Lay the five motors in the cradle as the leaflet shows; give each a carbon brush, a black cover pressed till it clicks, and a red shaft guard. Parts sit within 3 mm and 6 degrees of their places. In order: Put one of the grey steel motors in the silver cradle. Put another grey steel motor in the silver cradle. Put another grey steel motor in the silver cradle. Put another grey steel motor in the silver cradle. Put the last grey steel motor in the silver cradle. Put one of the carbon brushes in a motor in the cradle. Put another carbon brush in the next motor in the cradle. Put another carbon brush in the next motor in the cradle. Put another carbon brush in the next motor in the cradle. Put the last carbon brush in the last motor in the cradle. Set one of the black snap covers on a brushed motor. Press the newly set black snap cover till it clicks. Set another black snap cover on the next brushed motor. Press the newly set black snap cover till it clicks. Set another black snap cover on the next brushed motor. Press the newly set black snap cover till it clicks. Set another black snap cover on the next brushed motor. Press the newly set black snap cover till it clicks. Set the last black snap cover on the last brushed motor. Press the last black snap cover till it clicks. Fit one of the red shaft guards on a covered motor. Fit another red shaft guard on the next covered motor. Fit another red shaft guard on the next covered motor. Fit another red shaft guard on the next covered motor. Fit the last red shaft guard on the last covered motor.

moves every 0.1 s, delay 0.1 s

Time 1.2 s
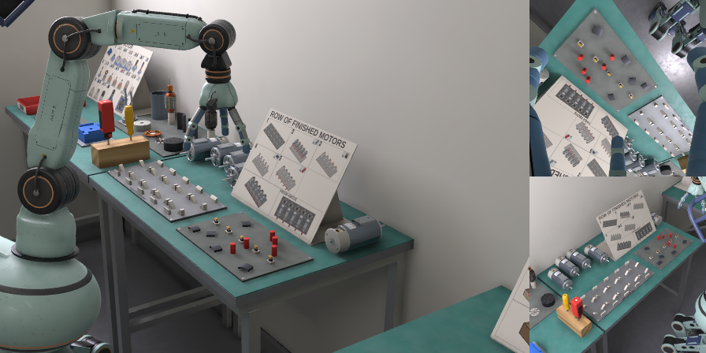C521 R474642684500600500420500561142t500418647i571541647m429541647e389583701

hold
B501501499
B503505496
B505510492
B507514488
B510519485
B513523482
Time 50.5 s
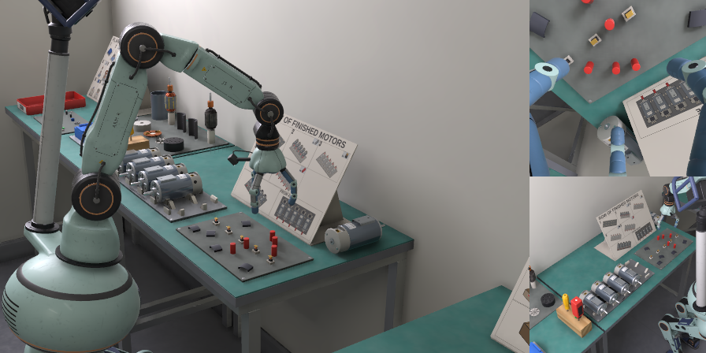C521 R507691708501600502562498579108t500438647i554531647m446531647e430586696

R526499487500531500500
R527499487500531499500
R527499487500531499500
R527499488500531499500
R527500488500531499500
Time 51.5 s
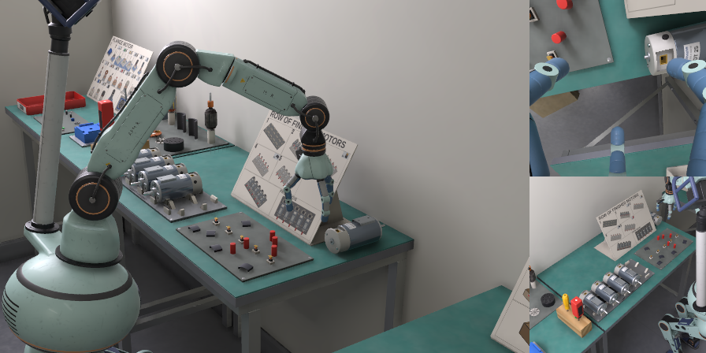C521 R536691695503600499596497472108t500438647i554531647m446531647e453598694

R529501493500531499500
R529502495500531499500
R530503497499530499500
R535506502499528499500
R540508508500525499500
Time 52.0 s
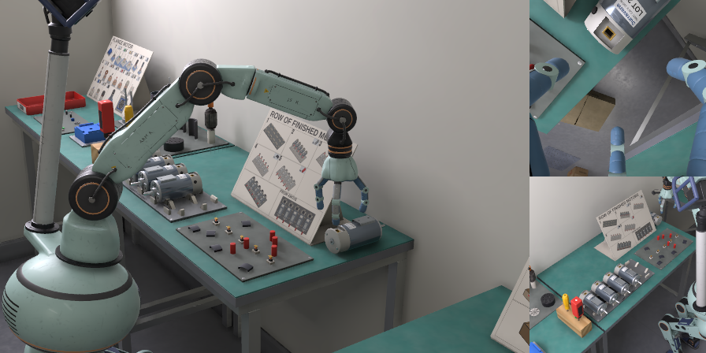C521 R554692693503600496565495424108t500438647i554531647m446531647e467611693

R537513519500515499500
R530516528500505499500
R517516530
R505513525
R499507514
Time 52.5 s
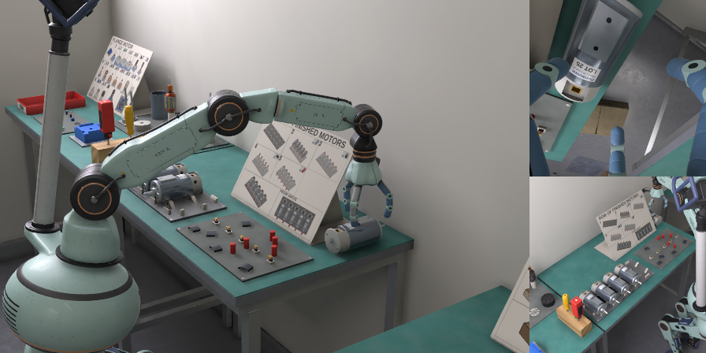C521 R566700705503600495554495416108t500438647i554531647m446531647e478628698

hold
hold
hold
R499511505
R497523509
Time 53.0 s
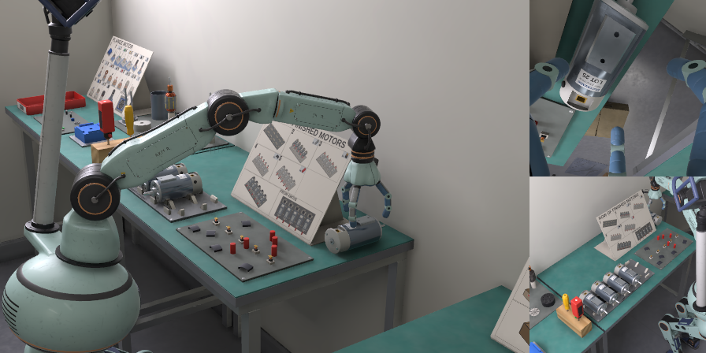C521 R566702707503600496555495416108t500438647i554531647m446531647e478628699

R498533507
R500535503
R500531500
R500523499
R500512500
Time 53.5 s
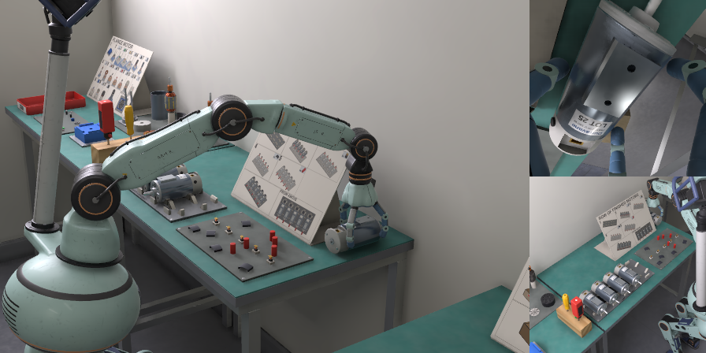C521 R565718709503600496555495416108t500438647i554531647m446531647e480632700

R500504500
hold
hold
Rt500509500i490494500m511494500
hold
R499500500t500508500i490494500m510494500
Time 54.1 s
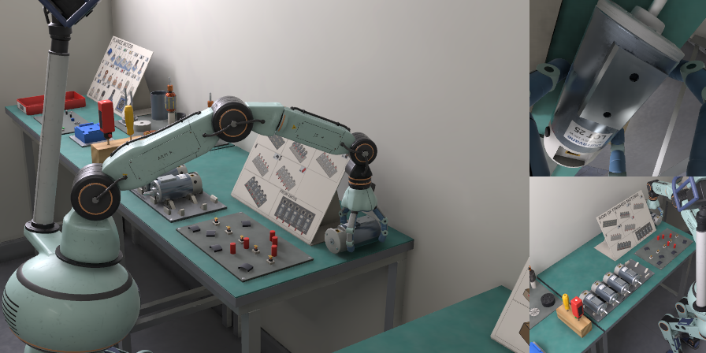C521 R565719709503600496555495416094t500443647i547528647m453527647e480632700

Rt500494500i490494500m510494500
Ri490494500m510494500
Ri490494500m510494500
R500500501t500498500i490493500m510494500
Rt500506500i499498499m501498499
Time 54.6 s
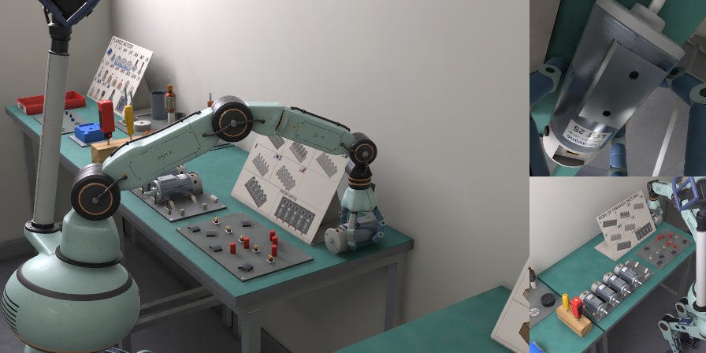C521 R565719709503600496555494416081t500437647i535522647m465522647e480632700

Rt500520499i486490495m515490495
Rt500533496i472483488m528483488
Rt500540493i464477481m536477481
Rt500538493i470478483
R501492499500500500500i480479486m520479486
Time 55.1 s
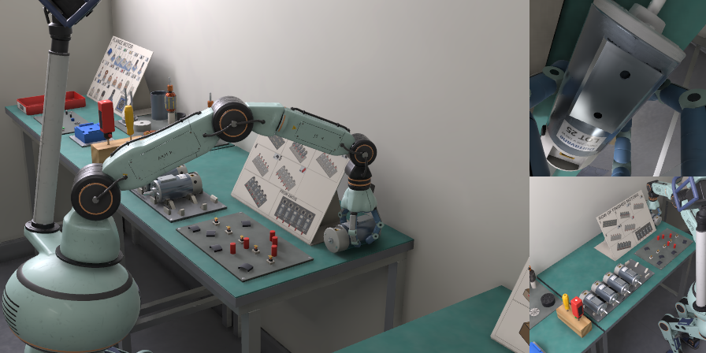C521 R565720710503600496555495416054t500442646i513519641m487519641e480632701

R501483499i486480489m514480489
R503476491
R506475477
R501472463
R487473456
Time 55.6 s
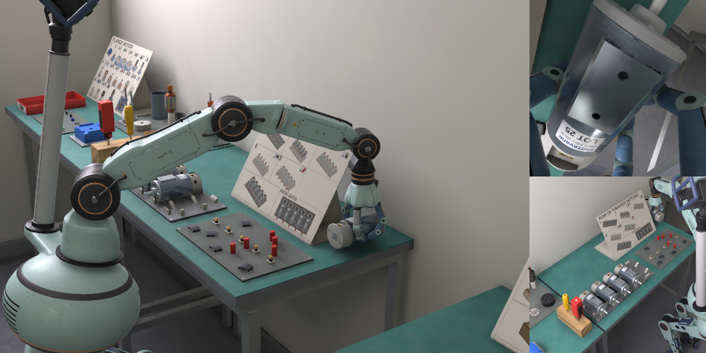C521 R567712700503600495555494416054t500443646i513520642m487520642e480630696

R470474460501499500500
R458476469501497501500
R451476482501491501500
R447478491500483501500
R445479499500475501500
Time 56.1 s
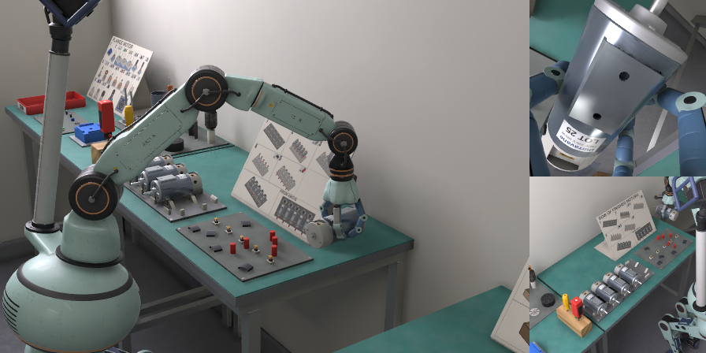C521 R545703685504600496566494425054t500443646i513520642m487520642e462605691

R445480506501470502500
R447481512501468502500
R448483516500467502500
R449484520500466502500
R450486524500466502500
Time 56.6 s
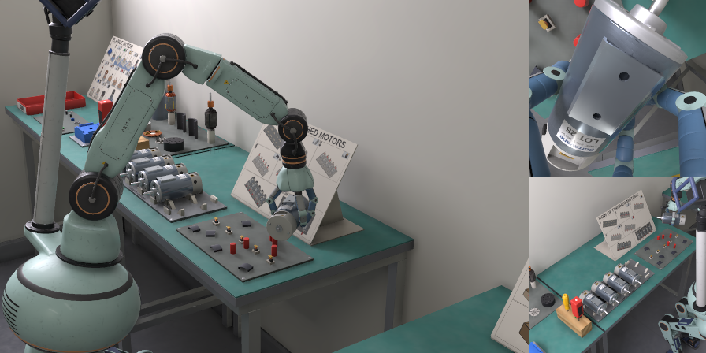C521 R516696692506600498597494476054t500443646i513520642m487520642e437589693

R452487528500467502500
R452489531500466502500
R454491533500466502500
R457493535500467502500
R459494537500467502500
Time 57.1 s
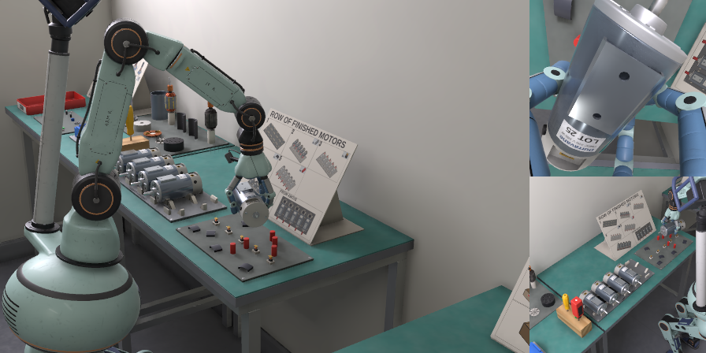C521 R491693708506600500593494537054t500443646i513520642m487520642e416582693

R461495540500466503500
R463497542500466503500
R465499544500466502500
R467500544500467501500
R468502545499467501500
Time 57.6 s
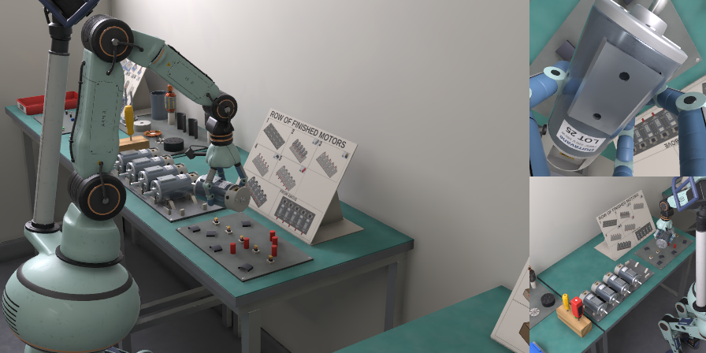C521 R471694731504600503552495585054t500443646i513520642m487520642e409581690

R471502546499467501500
R472503548500466501500
R473504549500466501500
R473504549499466501500
R474504548500467501500
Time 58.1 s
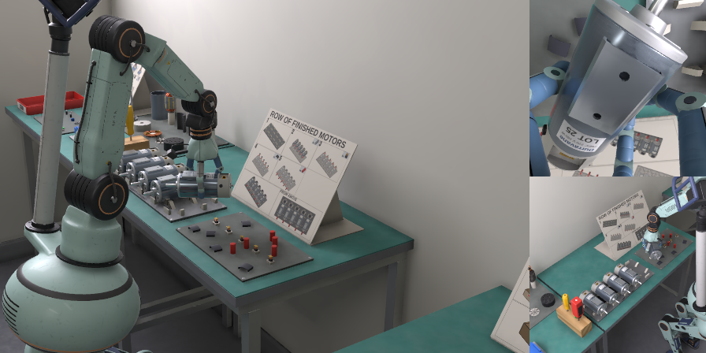C521 R456699756502600503492497600054t500443646i513520642m487520642e416583697

R474503546500468501500
R475502542500471500500
R479500534500476500500
R485498523500484500500
R494496510500493500500
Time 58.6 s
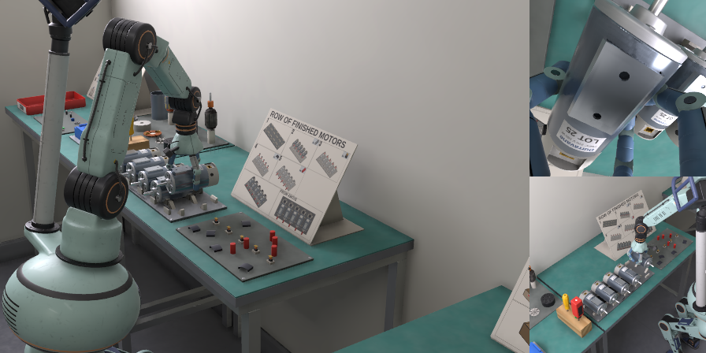C521 R444702776500600504447497585054t500444646i513520642m487520642e420586709

R499495502
hold
hold
R499502501496500497500
R499510501493500496500
